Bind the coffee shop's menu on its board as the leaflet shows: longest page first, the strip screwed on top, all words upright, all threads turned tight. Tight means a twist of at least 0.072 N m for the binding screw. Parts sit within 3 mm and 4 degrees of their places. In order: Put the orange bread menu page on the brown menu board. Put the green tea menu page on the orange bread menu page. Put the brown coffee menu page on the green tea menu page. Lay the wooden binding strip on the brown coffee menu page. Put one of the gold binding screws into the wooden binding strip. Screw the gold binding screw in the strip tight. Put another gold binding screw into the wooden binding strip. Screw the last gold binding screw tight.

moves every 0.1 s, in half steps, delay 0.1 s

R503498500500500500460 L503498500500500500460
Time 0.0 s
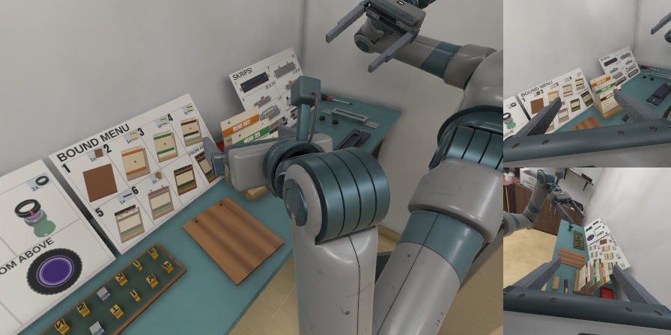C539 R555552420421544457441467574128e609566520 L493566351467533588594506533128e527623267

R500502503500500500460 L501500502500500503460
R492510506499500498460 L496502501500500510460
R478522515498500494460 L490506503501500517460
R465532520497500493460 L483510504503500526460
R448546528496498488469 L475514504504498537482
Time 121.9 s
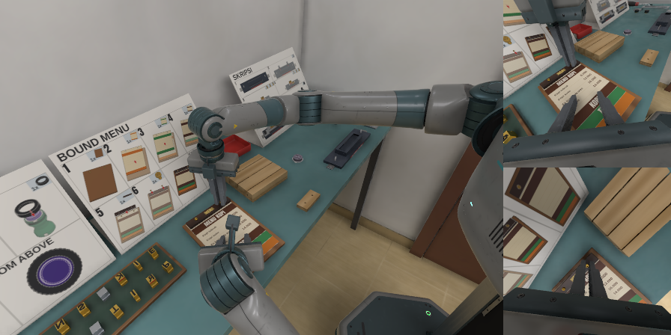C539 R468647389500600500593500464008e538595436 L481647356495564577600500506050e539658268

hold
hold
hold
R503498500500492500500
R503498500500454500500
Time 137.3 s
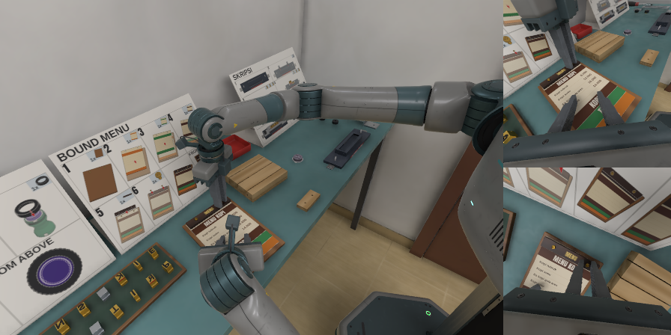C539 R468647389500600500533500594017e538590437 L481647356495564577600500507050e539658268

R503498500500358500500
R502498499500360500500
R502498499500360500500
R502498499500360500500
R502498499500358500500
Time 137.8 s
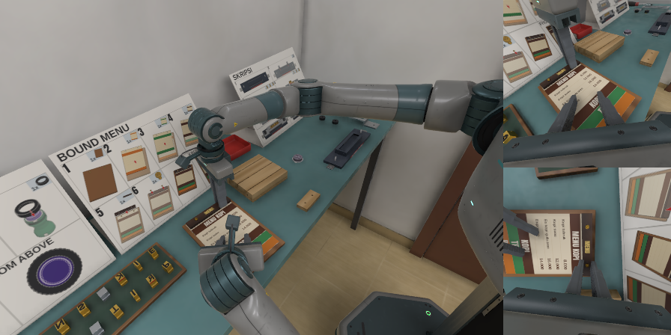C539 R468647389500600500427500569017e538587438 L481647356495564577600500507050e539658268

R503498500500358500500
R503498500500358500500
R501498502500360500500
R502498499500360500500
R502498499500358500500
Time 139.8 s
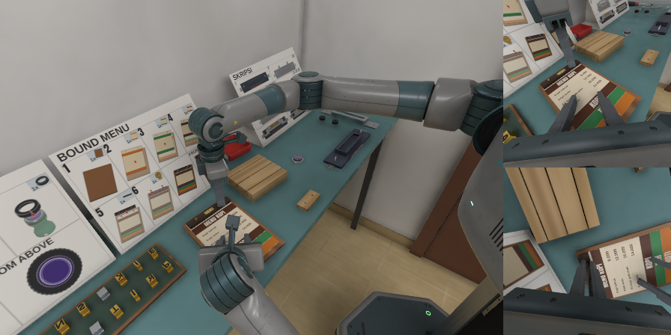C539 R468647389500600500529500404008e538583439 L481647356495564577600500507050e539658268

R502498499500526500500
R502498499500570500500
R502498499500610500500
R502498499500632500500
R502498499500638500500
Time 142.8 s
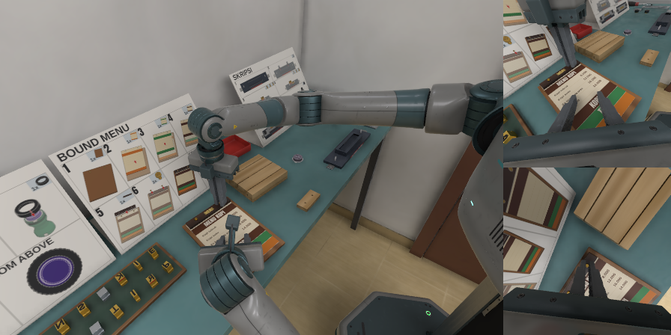C539 R468647389500600500591500458018e538595436 L481647356495564577600500507050e539658268

hold
hold
R502498499500474500500
R502498499500430500500
R502498499501390502500
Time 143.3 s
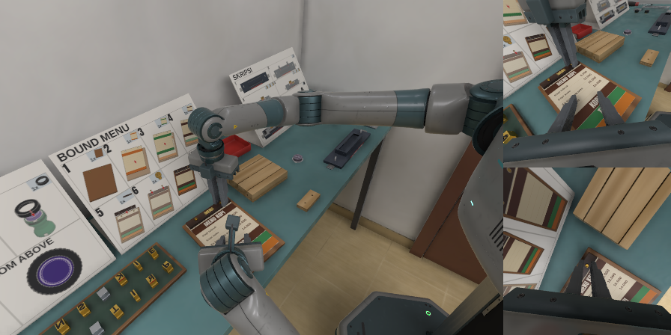C539 R468647389500600500593500464017e538595436 L481647356495564577600500507050e539658268

R502498499500368500500
R502498499500362500500
R502498499500360500500
R503498500500358500500
R503498497500358500500
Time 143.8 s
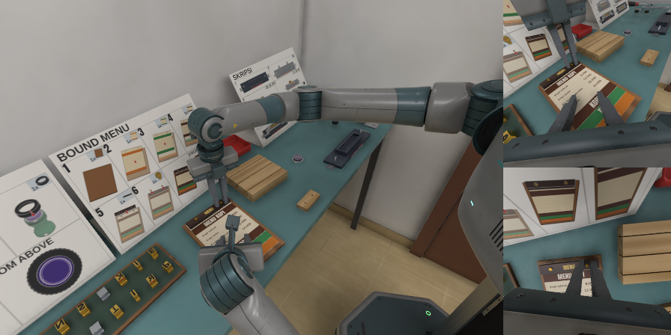C539 R468647389500600500576500565017e538591437 L481647356495564577600500507050e539658268

R502498499500358500500
R502498499500358500500
R503498500500360500500
R503498500500360500500
R502498499500360500500
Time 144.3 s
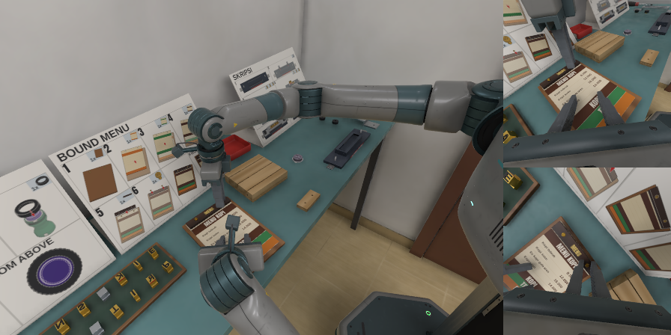C539 R468647389500600500492500600017e538589437 L481647356495564577600500507050e539658268

R502498499500358500500
R502498499500358500500
R502498499500358500500
R503498500500360500500
R503498500500360500500
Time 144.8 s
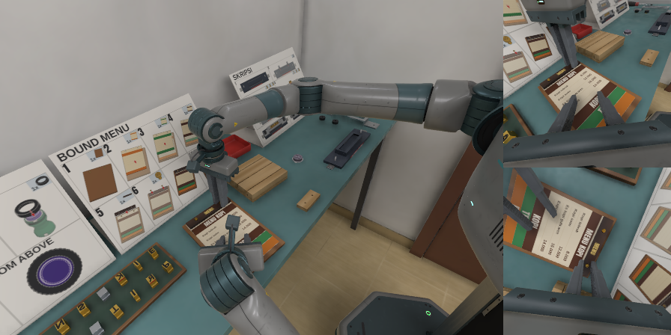C539 R468647389500600500410500543017e538586438 L481647356495564577600500507050e539658268

R501498502500358500500
R500498500500358500500
R502498499500358500500
R502498499500360500500
R502498499500360500500
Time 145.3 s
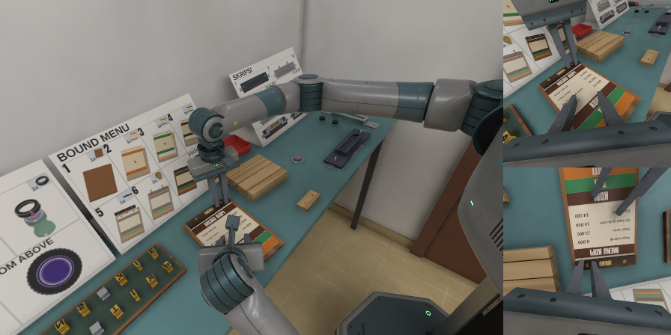C539 R468647389500600500418500443017e538584439 L481647356495564577600500507050e539658268

R502498499500358500500
R502498499500384500500
R503498500501428502500
hold
hold
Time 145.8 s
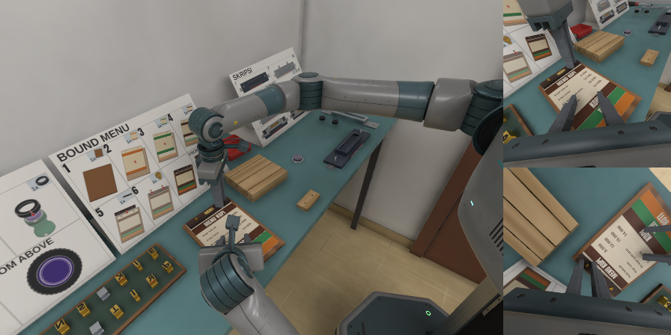C539 R468647389499600500487500401017e538583439 L481647356495564577600500507050e539658268

R502498499500498500500
hold
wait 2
R500498497
hold
R500498497500500500483
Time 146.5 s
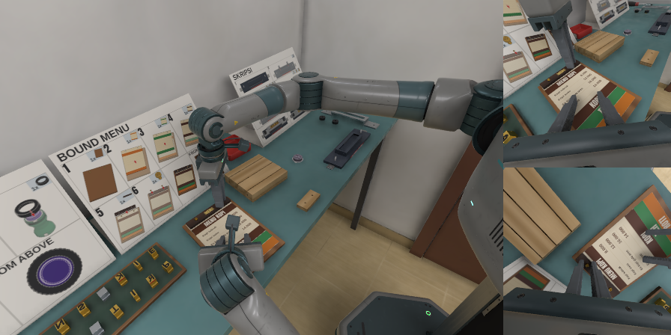C539 R468647389499600500487500401017e538583439 L481647356495564577600500507050e539658268

R502498499
hold
hold
R502498499500508500500
R502498499500546500500
R502498499500590500500
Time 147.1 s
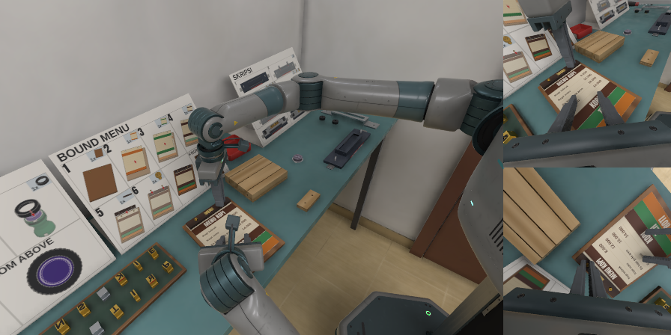C539 R468647389500600500484500401008e538583439 L481647356495564577600500507050e539658268

R503498497500624500500
R503498497500636500500
R503498497500640500500
R502498499500640500500
R502498499498642501500
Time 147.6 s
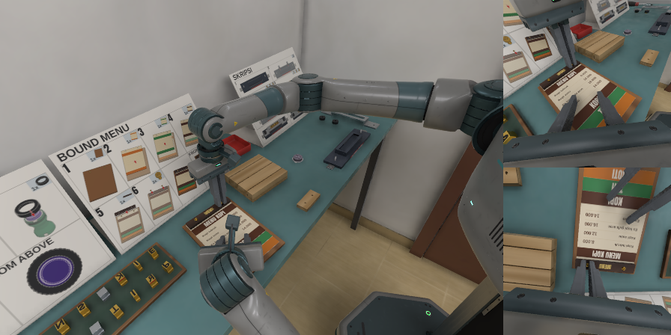C539 R468647389500600500412500452008e538584438 L481647356495564577600500506050e539658268

R502498499498642501500
R502498499498642501500
R502498499500642500500
R502498499500642500500
R502498499500642500500
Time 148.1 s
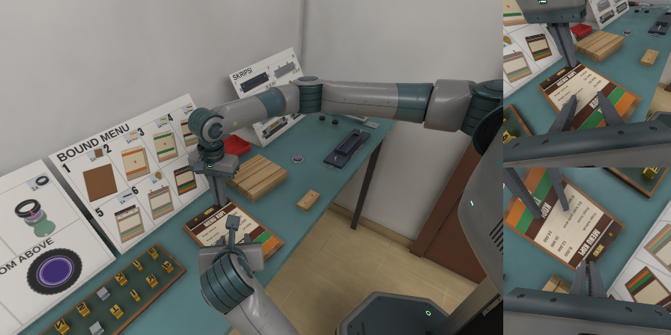C539 R468647389500600500410500543008e538586438 L481647356495564577600500507050e539658268

R502498499500640500500
R502498499500640500500
R502498499500642500500e499520493
R502498499500642500500
R502498499500642500500
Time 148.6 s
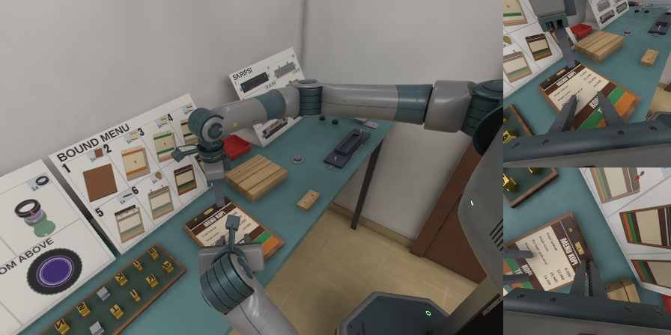C539 R468647389500600500491500600008e538588437 L481647356495564577600500507050e539658268

R500498500500642500500
R503498500500642500500
R503498500500642500500
R503498500500642500500
R503498500500634500500
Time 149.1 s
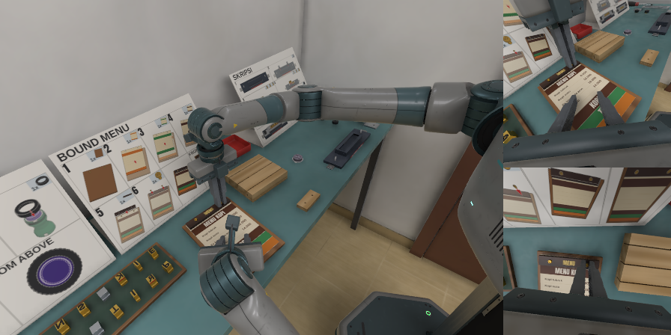C539 R468647389500600500588500548008e538592437 L481647356495564577600500507050e539658268

R502498499500594500500
R502498499500550500500
hold
R502498499500506500500
hold
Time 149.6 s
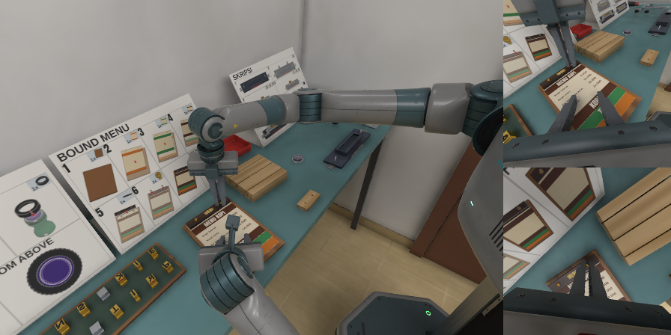C539 R468647389500600500600500498008e538593436 L481647356495564577600500506050e539658268

hold
hold
R502498499500500500517
hold
hold
hold
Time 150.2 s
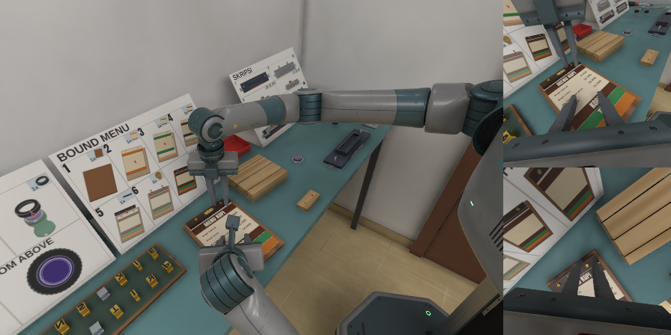C539 R468647389500600500600500498025e538593436 L481647356495564577600500507050e539658268

R502494499 L502494499
R502484499 L502486499
R504472499501500502525 L500466500
R507456499501500504500 L501444502
R514448499502500512500 L503424500
R523446500501500520500 L503412500e447448488
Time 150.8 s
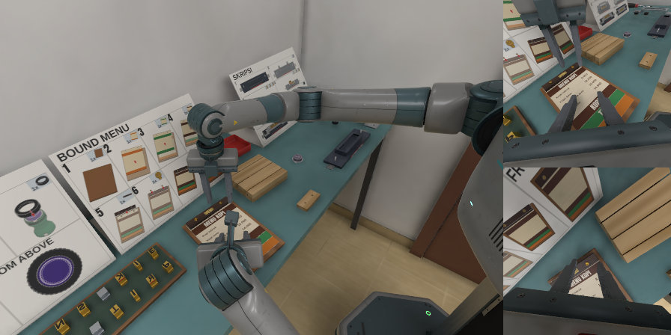C539 R468643389499600500600501498050e538591437 L480643356495564577600500507050e537656268

R531448501501500527500 L503414500
R538452500500500536500 L502428499e455452485
R544456498501500540500 L503452500e469464487
R547460498500500541500 L502474499
R547460495500500541500
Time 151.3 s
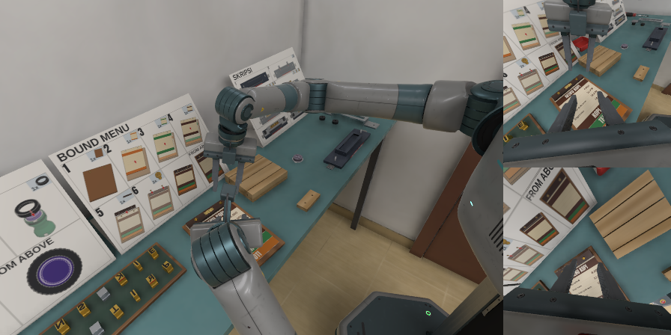C539 R474633389478597501597522498050e545590448 L481628356495564577600500507050e528646266

R546464497499498537500
R539468497499498531500
R529474497500500523500
R519482498500500516500
hold
